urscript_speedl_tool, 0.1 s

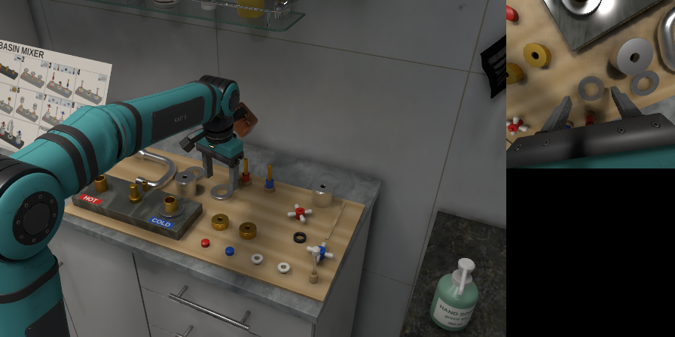R -86 723 965, 0 100 0, -77 0 64, 72. Base. Camera 779, -1 58 81, 100 1 0

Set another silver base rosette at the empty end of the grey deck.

speedl(in_tool([0.000, 0.000, 0.000, 0.00, 0.00, 0.00]), a=5)
rq_move(88)
set_base([0.000, 0.000, 0.00])
